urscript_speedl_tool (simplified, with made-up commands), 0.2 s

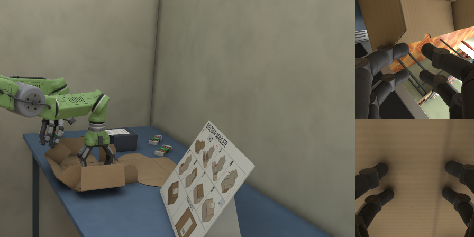R -261 586 1453, 1 100 0, 87 -1 49, 65, tips 18 -38 146, 18 43 147, -18 43 147, -18 -35 146. L -431 496 1438, 11 67 -74, 58 -64 -50, 13, tips 18 15 147, 18 -14 146, -18 -14 147, -18 14 146. Base. Camera 603, 2 25 97, 100 -9 0

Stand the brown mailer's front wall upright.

right: speedl(in_tool([0.000, 0.000, 0.000, 0.00, 0.00, 0.00]), a=5)
right: rq_move(129)
right: set_thumb([0.000, 0.000, 0.000])
right: set_index([0.000, -0.009, -0.005])
right: set_middle([0.000, -0.009, 0.000])
right: set_ring([0.000, 0.000, 0.000])
left: speedl(in_tool([0.122, 0.033, -0.032, -0.02, 0.12, 0.12]), a=5)
left: rq_move(230)
left: set_thumb([0.000, 0.000, 0.000])
left: set_index([0.000, 0.000, 0.000])
left: set_middle([0.000, 0.000, 0.000])
left: set_ring([0.000, 0.000, 0.000])
set_base([0.000, 0.000, 0.00])
